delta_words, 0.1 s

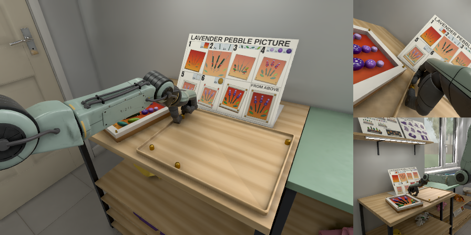R 1 406 666, 11 97 20, 46 -23 86, 6, tips 22 38 129, 24 74 131, 8 53 90, -14 48 80. Base. Camera 416, -3 52 85, 100 6 0

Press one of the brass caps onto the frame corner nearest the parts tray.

R right 0 tipaway 0 close 1t500501500i500499500m500500500r500500500 B500500500
